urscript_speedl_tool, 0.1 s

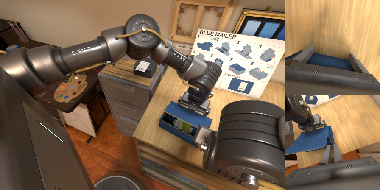R 210 416 177, 33 80 51, 84 0 -54, 10. L 226 571 380, 11 98 17, 85 0 -53, 110. Base. Camera 584, -2 76 65, 100 3 0

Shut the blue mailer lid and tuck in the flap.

speedl(in_tool([0.046, -0.179, 0.018, 0.03, -0.30, 0.01]), a=5) # right
rq_move(232) # right
speedl(in_tool([0.000, 0.000, 0.000, 0.00, 0.00, 0.00]), a=5) # left
rq_move(0) # left
set_base([0.000, 0.000, 0.00])
